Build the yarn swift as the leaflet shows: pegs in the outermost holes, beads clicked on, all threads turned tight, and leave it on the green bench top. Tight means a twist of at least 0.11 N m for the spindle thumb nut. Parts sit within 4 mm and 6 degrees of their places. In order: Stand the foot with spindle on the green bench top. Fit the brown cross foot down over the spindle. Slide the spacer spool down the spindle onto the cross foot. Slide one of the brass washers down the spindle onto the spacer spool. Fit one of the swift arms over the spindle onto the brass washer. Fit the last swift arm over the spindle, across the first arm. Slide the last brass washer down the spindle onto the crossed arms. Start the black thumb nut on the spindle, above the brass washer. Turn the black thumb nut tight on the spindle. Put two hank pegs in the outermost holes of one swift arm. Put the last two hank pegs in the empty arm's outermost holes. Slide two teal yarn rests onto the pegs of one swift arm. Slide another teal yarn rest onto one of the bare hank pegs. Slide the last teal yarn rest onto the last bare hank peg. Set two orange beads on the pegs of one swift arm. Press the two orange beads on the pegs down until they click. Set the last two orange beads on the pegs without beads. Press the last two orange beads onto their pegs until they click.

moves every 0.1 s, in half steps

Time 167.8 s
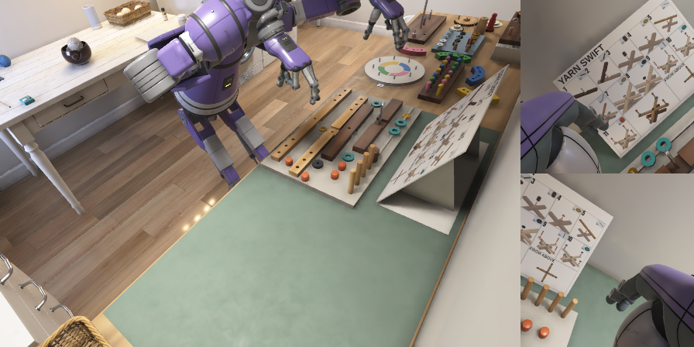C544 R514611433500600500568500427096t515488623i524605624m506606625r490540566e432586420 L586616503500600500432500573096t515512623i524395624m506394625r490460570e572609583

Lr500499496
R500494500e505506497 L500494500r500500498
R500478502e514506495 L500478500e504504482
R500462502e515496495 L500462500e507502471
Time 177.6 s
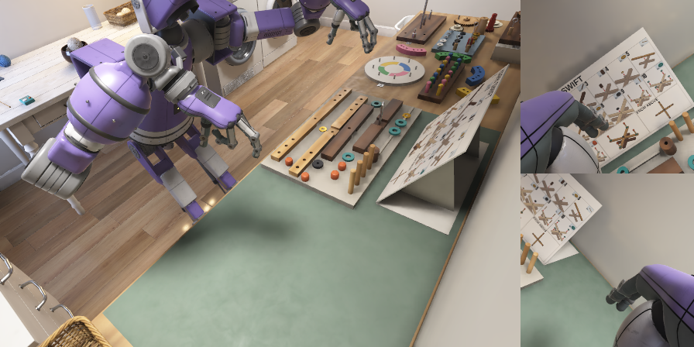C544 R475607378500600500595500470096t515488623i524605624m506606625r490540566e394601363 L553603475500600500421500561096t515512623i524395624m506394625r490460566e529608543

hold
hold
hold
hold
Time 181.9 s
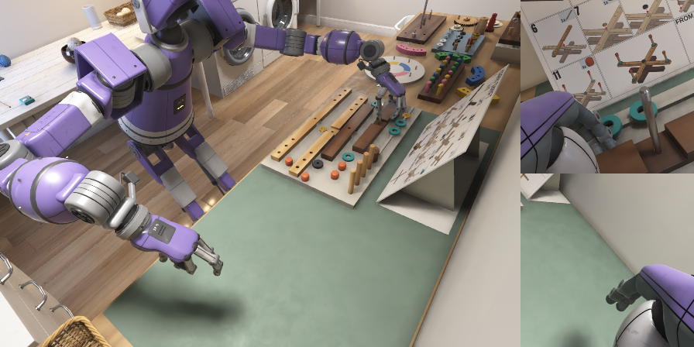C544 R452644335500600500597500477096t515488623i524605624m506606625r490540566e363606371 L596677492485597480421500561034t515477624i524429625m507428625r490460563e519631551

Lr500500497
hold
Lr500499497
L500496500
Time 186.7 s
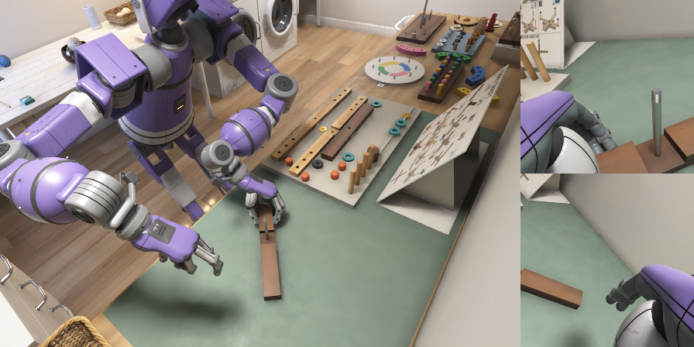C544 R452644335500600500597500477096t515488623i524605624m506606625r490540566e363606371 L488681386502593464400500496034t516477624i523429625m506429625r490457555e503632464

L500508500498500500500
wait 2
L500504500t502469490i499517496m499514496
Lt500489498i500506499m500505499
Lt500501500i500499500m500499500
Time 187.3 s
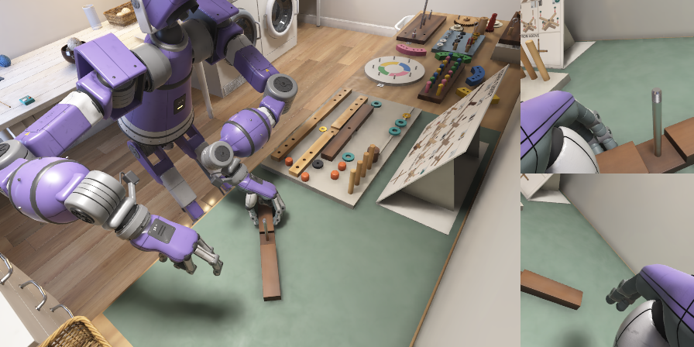C544 R452644335500600500597500477096t515488623i524605624m506606625r490540566e363606371 L487682386502593463400500496035t516478625i524428626m506428625r490457555e503632464

Lt500501500i499499500
Lt500501500i499498500m500498500
Lt500501500i500498500m500498500
Lt500506500i500494500m500494500r500501502
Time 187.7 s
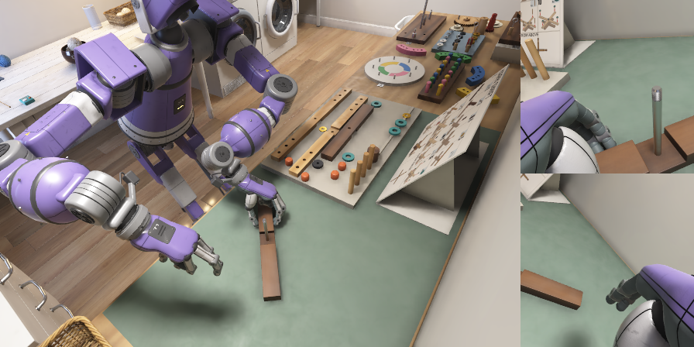C544 R452644335500600500597500477096t515488623i524605624m506606625r490540566e363606371 L487682386502593463400500496040t516480625i523425626m506426625r490457555e503633465

Lt499509499i500493500m500492500r500501505
Lt499506500i500495500m500494501r500502508
Lt499502500i500499500m500499500r500502506
L500496500r500501505
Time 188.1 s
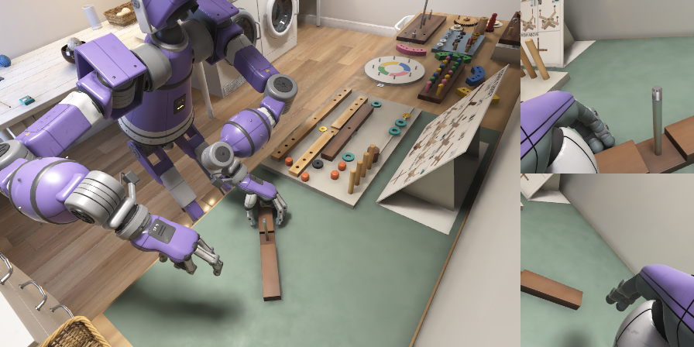C544 R452644335500600500597500477096t515488623i524605624m506606625r490540566e363606371 L487682386502593463400500496053t515487624i523420626m506419625r490459563e503633465

L500480500r500500503
L503460503t500497500i500503500m500502500r500500503
L513450515502506499500t500495500i500502500r500500501e527470508
L528452531507512497500t501486498i500506499m500506499r500500498e543466525
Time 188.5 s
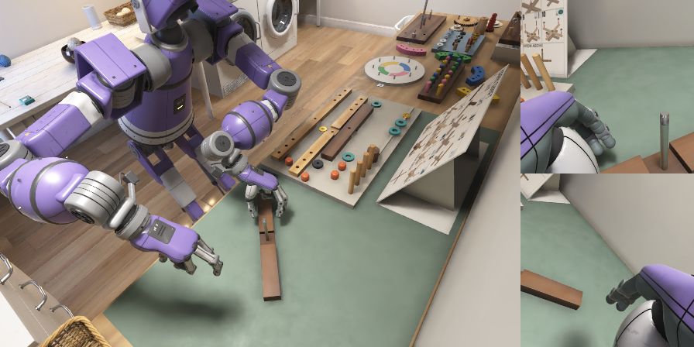C544 R452644335501600500597500478096t515488623i524605624m506606625r490540566e363606371 L489674389501593465400501499047t515484625i523422626m506422625r490460566e506629465

L545468554506514499500t500497500i500502500m500502500r500501500e560476551
L559488572506514499500t500502500i500499500m500500501r500500501e568486576
L567494580507516497500m500498501e569484590
L565496579507516497500e560482594
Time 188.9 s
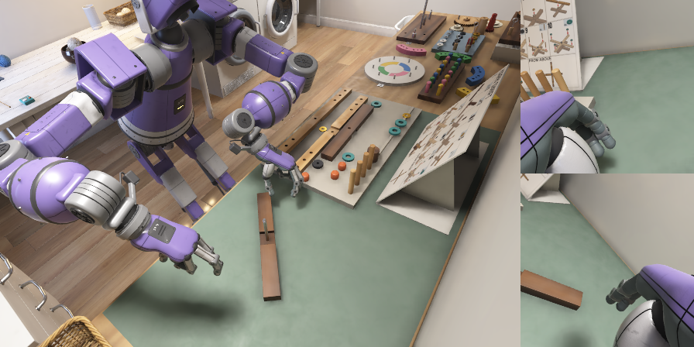C544 R452644335501600500597499478096t515488623i524605624m506606625r490540566e363606371 L502670404499595469401502510045t515483624i523423625m506423626r490460566e519625480

L569496582507516497500e556480604
L567496580507516497500e545476603
L569496582509516498500e538474608
L565496579508516500500e527474609
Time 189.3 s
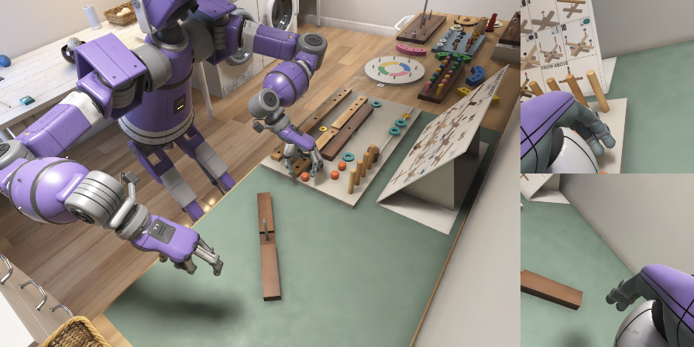C544 R452644335501600500597500478096t515488623i524605624m506606625r490540566e363606371 L516670422497597474403503522046t515483624i523422625m506423626r490460566e530620503

L565496579506516499500e518472613
L567494582507514497500e511470618
L567496582507514497500e499472609
L565496579507516497500e491472609
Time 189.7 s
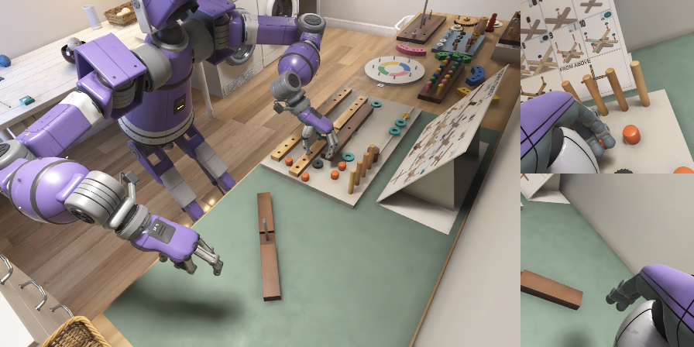C544 R452644335501600500597500478096t515488623i524605624m506606625r490540566e363606371 L531669440496598479406503534046t515483624i523422625m506423626r490460566e532614527

L567496580507516497500e482474603
L567496582506516499500e474474599
L565494579506514499500e470476590
L567494580507514497500e466480580
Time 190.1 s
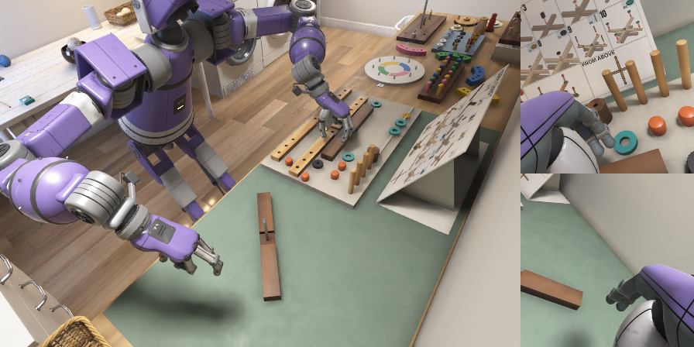C544 R452644335501600500597500478096t515488623i524605624m506606625r490540566e363606371 L545668458495599485410502544046t515483624i523422625m506423626r490460566e527608549

L567496580507516497500e464482574
L569496582507516497500e464482565
L567496580507516497500e466484556
L564494577507516497500
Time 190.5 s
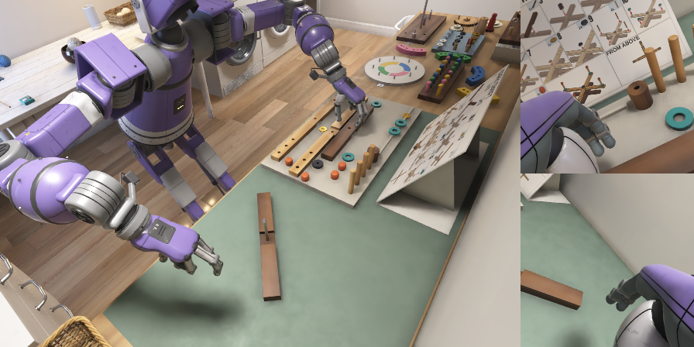C544 R452644335501600500597500478096t515488623i524605624m506606625r490540566e363606371 L560667475495599490417501555046t515483624i523422625m506423626r490460566e519604563

L553496564505512497500
L540498549504510499500
L522500528
hold
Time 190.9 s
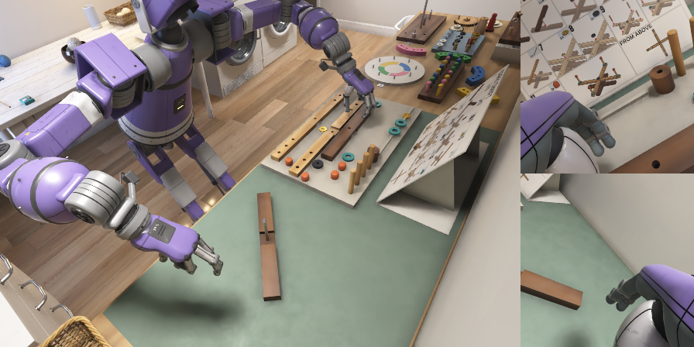C544 R452644335500600500597500477096t515488623i524605624m506606625r490540566e363606371 L567666484495600492420500560046t515483624i523422625m506423626r490460566e516603568

hold
hold
L478506513508500502500
L457512527518500504500
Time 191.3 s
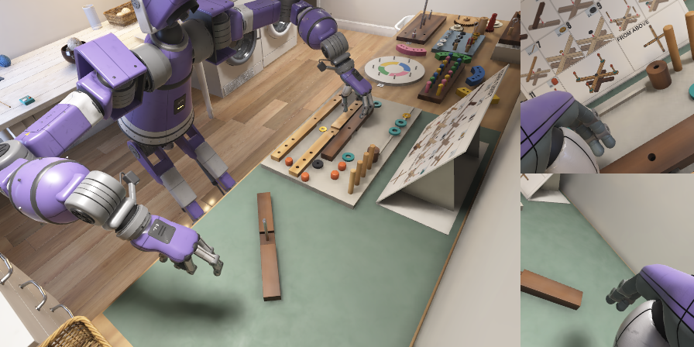C544 R452644335500600500597500477096t515488623i524605624m506606625r490540566e363606371 L564667486494600496420497560046t515483624i523422625m506423626r490460566e515603568

L447514533521500505500
L452514530519502507500
L471518518
L490520508504500501500
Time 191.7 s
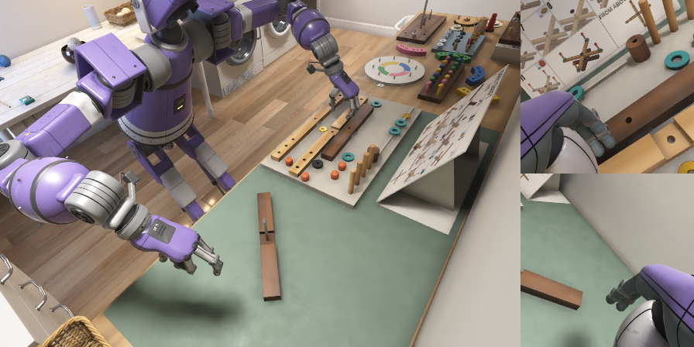C544 R452644335500600500597500478096t515488623i524605624m506606625r490540566e363606371 L556671492491599507420489560046t515483624i523422625m506423626r490460566e513603571

L500520502
L502518499
L505516495
L508508492
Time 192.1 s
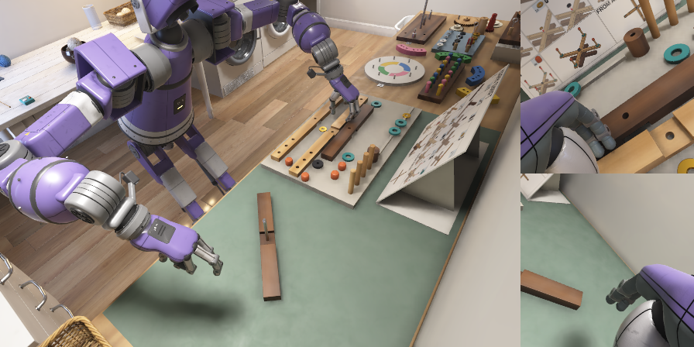C544 R452644335500600500597500478096t515488623i524605624m506606625r490540566e363606371 L556674491491599507420489559044t515483624i523424625m506424625r490460566e513604570

L508496494
L508486494m500497500
L517484488494500499500i501498500m500498500
L527490480488500497500
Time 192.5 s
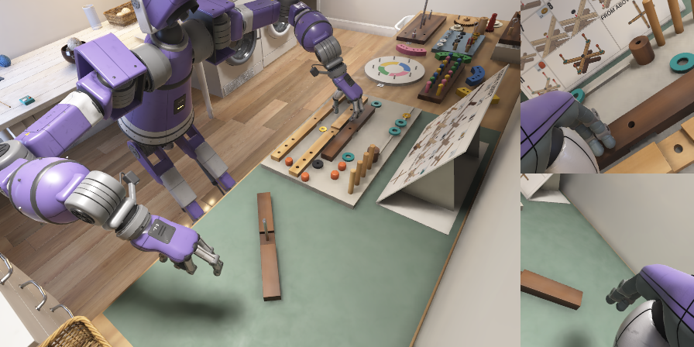C544 R452644335500600500597500477096t515488623i524605624m506606625r490540566e363606371 L559672489492599506420490560046t515483624i524422625m506422625r490460566e514604569

L534496477486500497500
L537498474487500495500i500501500m500501500
L535498475489500495500
L530498478488498497500
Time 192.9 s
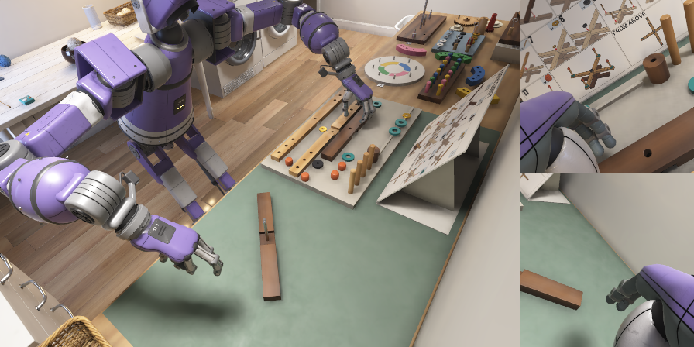C544 R452644335500600500597500477096t515488623i524605624m506606625r490540566e363606371 L566671484494600496420498560046t515483624i524423625m506423625r490460566e517605566

L517498488
L505498497499500498500
hold
hold
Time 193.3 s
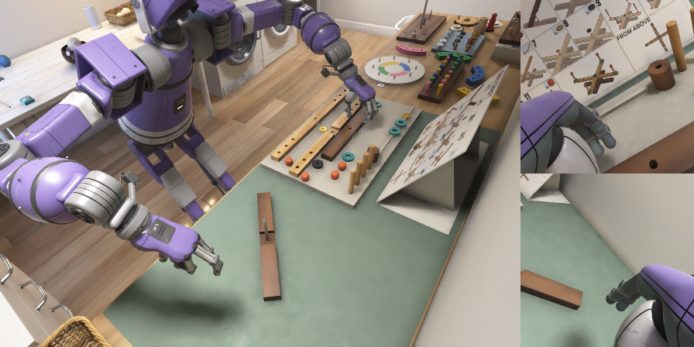C544 R452644335500600500597500477096t515488623i524605624m506606625r490540566e363606371 L568671482496600493420500560045t515483624i524423625m506423625r490460566e518605565

L487500509503500503500
L475498521507502504500
L460496530513502505500
L450496535517502506500
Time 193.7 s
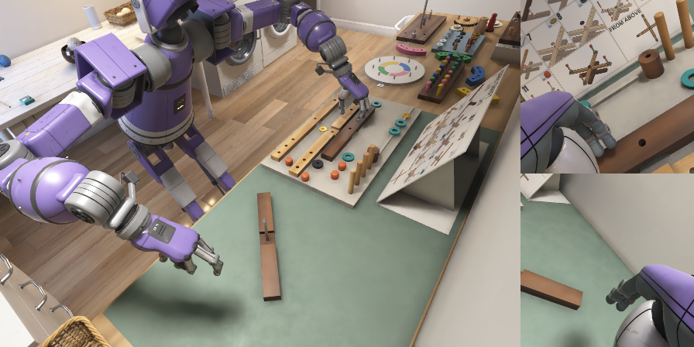C544 R452644335500600500597500477096t515488623i524605624m506606625r490540566e363606371 L562670487492600501420494560045t515483624i524423625m506423625r490460566e515604568

L457496533515502506500
L470498522509502504500
L485506511506502501500
L495516505
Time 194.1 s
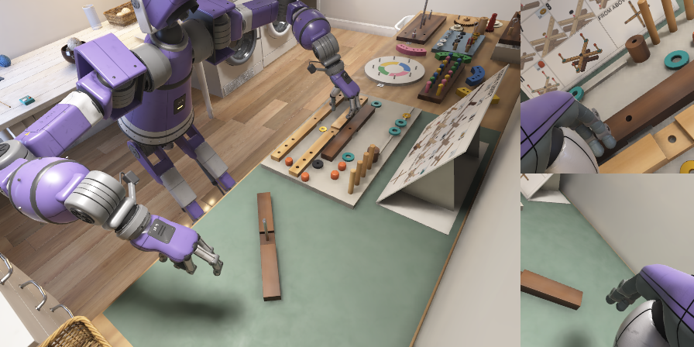C544 R452644335500600500597500477096t515488623i524605624m506606625r490540566e363606371 L556670492491599507421489561045t515483624i524423625m506423625r490460566e513603571

L500522500
L500520500
L503514497
L505506495
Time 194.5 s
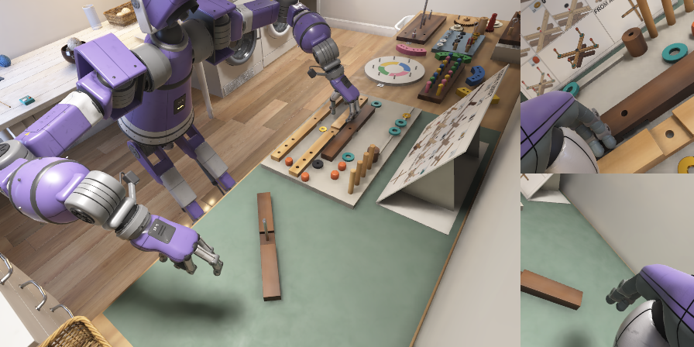C544 R452644335500600500597500477096t515488623i524605624m506606625r490540566e363606371 L557674491491599507421488561045t515483624i524424625m506424625r490460566e513604570

L505494495m500499500
L507482496i500499500
L517482488494500499500
L527490480488500497500e511496490
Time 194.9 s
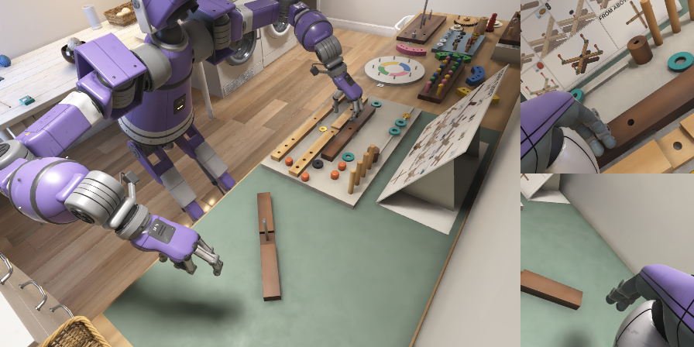C544 R452644335500600500597500477096t515488623i524605624m506606625r490540566e363606371 L559671489491600504421490561046t515483624i524423625m506423625r490460566e514604569

L535496475486500497500e511498486
L537496474486500497500e514500483
L533500475486500497500
L527498480489498495500
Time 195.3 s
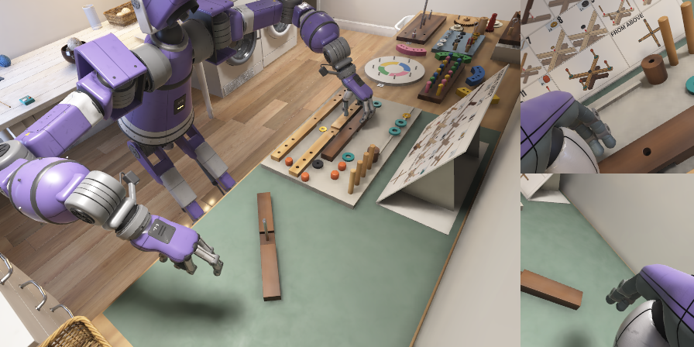C544 R452644335500600500597500477096t515488623i524605624m506606625r490540566e363606371 L567671483494600495421498562046t515483624i524423625m506423625r490460566e517604566

L515498487
hold
L502500500
hold
L500504502
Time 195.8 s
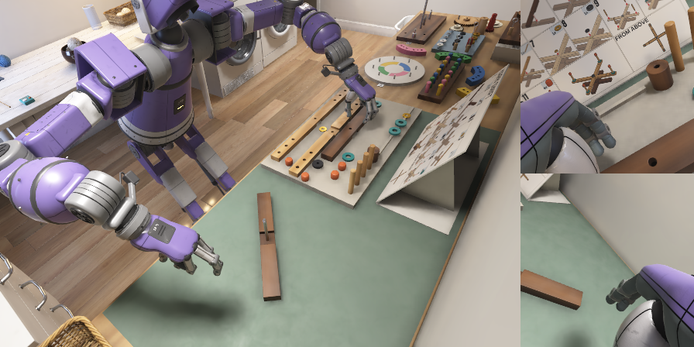C544 R452644335500600500597500477096t515488623i524605624m506606625r490540566e363606371 L568671482495600493421500561046t515483624i524423625m506423625r490460566e518604565

L497514503498502500500
L497524503
L498528501
L498528500
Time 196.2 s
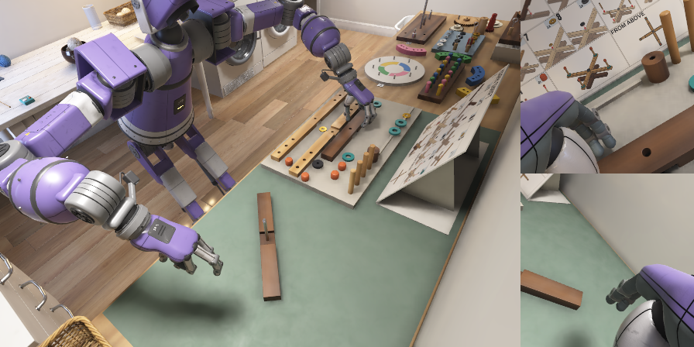C544 R452644335500600500597500477096t515488623i524605624m506606625r490540566e363606371 L568676483495600492421501562045t515482624i524423625m506423625r490460566e518605565

L500518500
hold
Lt499502500
Lt499498500i500503500m500502500
Lt500496500i500505500m500505500
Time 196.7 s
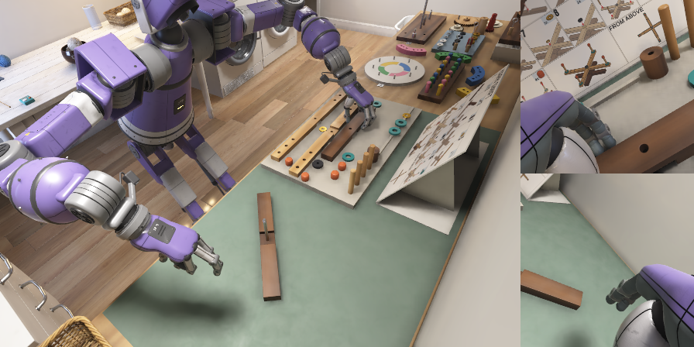C544 R452644335500600500597500477096t515488623i524605624m506606625r490540566e363606371 L568677483495600492421500562043t515482624i524424625m506424625r490460566e518606565

hold
Lt500500501i500505500m500504500
Lt500502500i499500500m500501500
Lt501486497i499507499m500506498r500500498
Lt503469491i498513497m500513496r500500497
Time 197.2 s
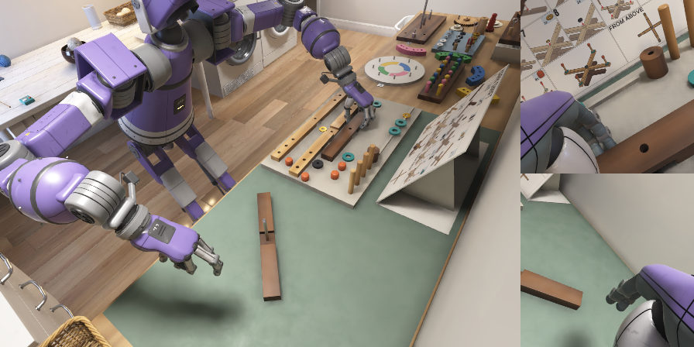C544 R452644335500600500597500477096t515488623i524605624m506606625r490540566e363606371 L568677483495600492421501562038t515480624i523428625m506428625r490460566e518606565

Lt504459485i498520494m499518493
Lt504462486m499518493r500500497
Lt504462485i498522493m499520492r500500497
hold
Lr500500497
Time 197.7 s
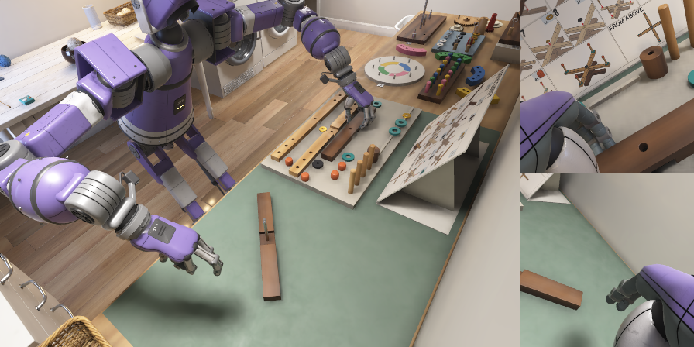C544 R452644335500600500597500477096t515488623i524605624m506606625r490540566e363606371 L568677483495600492421501562034t515477624i524429625m506428625r490460561e518606565

hold
L500496500
L500478500r500499497
L500458500
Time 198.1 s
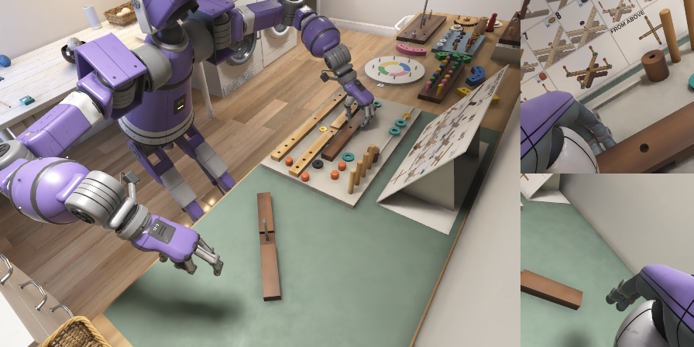C544 R452644335500600500597500477096t515488623i524605624m506606625r490540566e363606371 L568674483495600492421501562034t515477624i524429625m506429624r490459558e518605565

L500440500500504500500
L499426498500508500500
L490420483500514502500t504461484m499520493r500499499
L478422464500518502500
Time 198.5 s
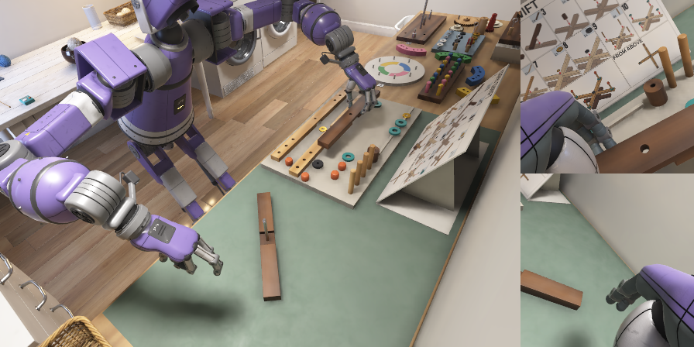C544 R452644335500600500597500477096t515488623i524605624m506606625r490540566e363606371 L566659480494600493426500568034t515477624i524429625m506429624r490458556e516603567

L463448438500520502500
L448474416498520501500e531492458
L442492408500520502500
L442492408500518502500
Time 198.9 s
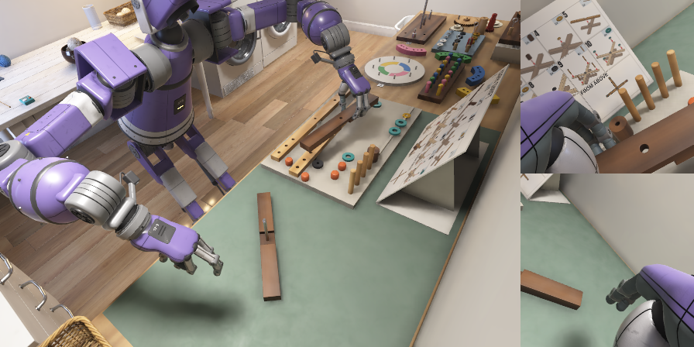C544 R452644335500600500597500477096t515488623i524605624m506606625r490540566e363606371 L555653463492599494437500578034t515477624i524429625m506429625r490458556e522601559

L442494408498518501500
L442494406498518501500
L440494406500520502500e531498421
L442494408500518502500e527494420
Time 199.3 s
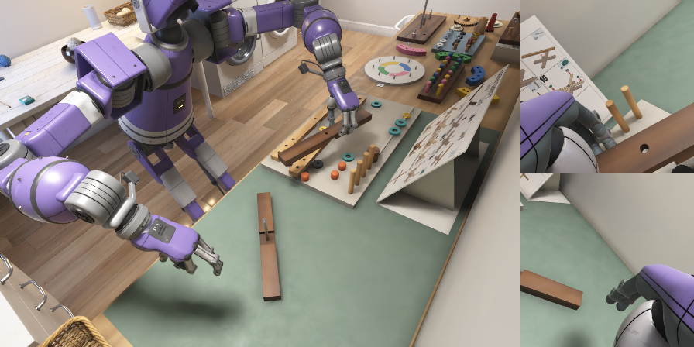C544 R452644335500600500597500477096t515488623i524605624m506606625r490540566e363606371 L542652443490599495449499586034t515477624i524429625m506429625r490458556e529601544

L444494408498518501500e523494421
L444494408498518501500
L444490408498518501500
L442492406498518501500
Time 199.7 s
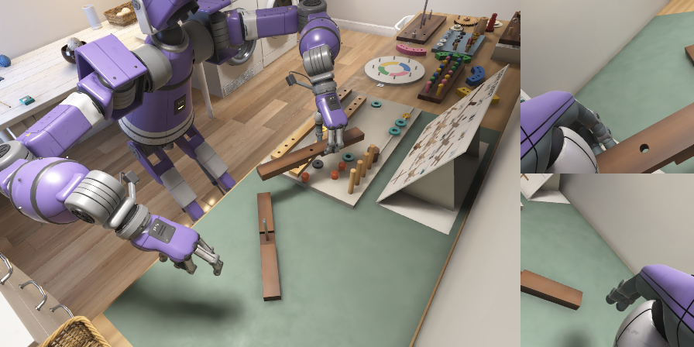C544 R452644335500600500597500477096t515488623i524605624m506606625r490540566e363606371 L530651422489599495461500592034t515477624i524429625m506429625r490458556e533601525

L442494408500518502500e501496408
L441494410500518502500e495494408
L443492410498518501500e489498409
L442494408498518501500e482502403
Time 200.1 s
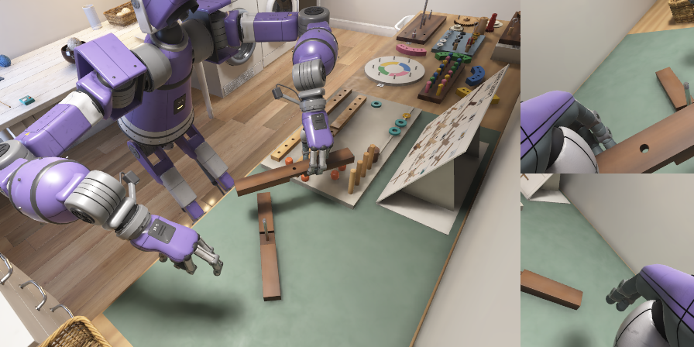C544 R452644335500600500597500477096t515488623i524605624m506606625r490540566e363606371 L518650403487599497474499596034t515477624i524429625m506429625r490458556e533600505

L442494406498518501500e476502404
L442492406498518501500e469502406
L442492406498518501500e461502404
L443494410498518501500
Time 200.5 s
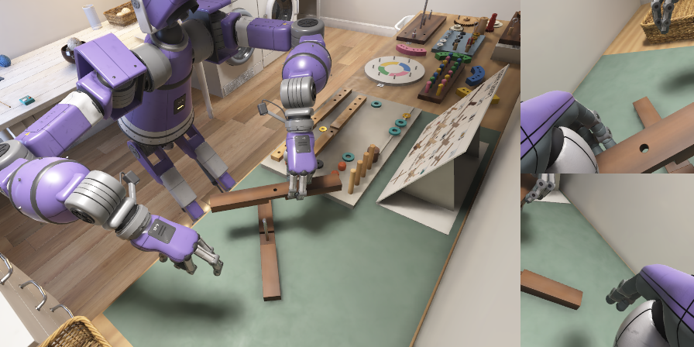C544 R452644335500600500597500477096t515488623i524605624m506606625r490540566e363606371 L506649385486599498486500599034t515477624i524429625m506429625r490458556e526601483

L452494427498514501500
L464494444498512500500
L482498471500506500500
hold
